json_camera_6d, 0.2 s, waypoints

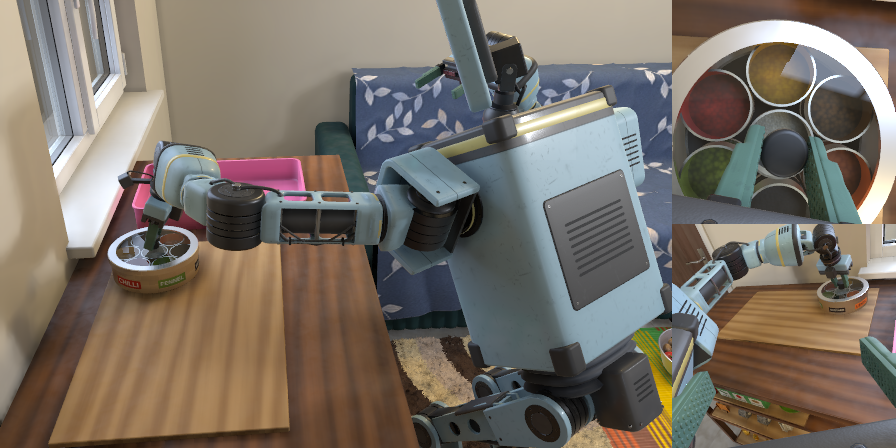R 233 -311 1469, -77 53 -36, -58 -35 74, 110. L -403 34 1416, -35 80 49, 8 -49 87, 31. Base. Camera 1625, 1 -88 -48
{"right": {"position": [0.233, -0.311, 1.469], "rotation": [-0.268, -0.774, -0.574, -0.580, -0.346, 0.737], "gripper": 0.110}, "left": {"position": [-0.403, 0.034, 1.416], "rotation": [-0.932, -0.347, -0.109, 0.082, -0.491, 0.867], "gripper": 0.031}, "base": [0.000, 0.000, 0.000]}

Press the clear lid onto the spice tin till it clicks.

{"right": {"position": [0.232, -0.312, 1.469], "rotation": [-0.268, -0.774, -0.574, -0.580, -0.346, 0.737], "gripper": 0.110}, "left": {"position": [-0.404, 0.032, 1.414], "rotation": [-0.935, -0.340, -0.101, 0.083, -0.487, 0.870], "gripper": 0.000}, "base": [0.000, 0.000, 0.000]}
